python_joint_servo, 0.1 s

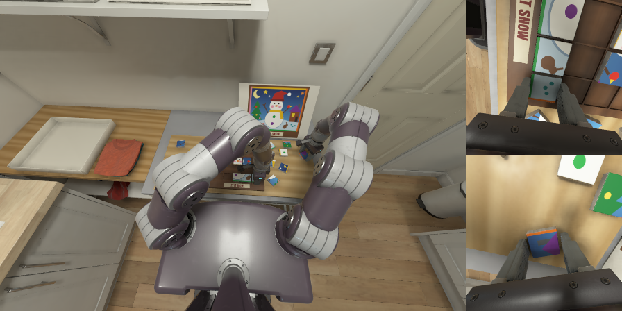R joints 24 48 24 74 -1 34 42, 480 -375 31, -1 0 -100, 91 42 -1, 53. L joints -48 37 27 94 0 22 -43, 322 -100 41, 0 0 -100, 100 -1 0, 44. Torso joints 714. Base. Camera 10 1 774, 51 3 -86, 5 -100 0
right.servo_j([0.414, 0.830, 0.425, 1.297, -0.010, 0.594, 0.734])
right.gripper.move(0.053)
left.servo_j([-0.833, 0.648, 0.469, 1.636, 0.003, 0.388, -0.749])
left.gripper.move(0.044)
torso.move(0.714)
base.move(0.000, 0.000, 0.000)

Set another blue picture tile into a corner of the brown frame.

right.servo_j([0.414, 0.830, 0.424, 1.296, -0.009, 0.596, 0.724])
right.gripper.move(0.038)
left.servo_j([-0.833, 0.650, 0.469, 1.635, 0.003, 0.388, -0.749])
left.gripper.move(0.059)
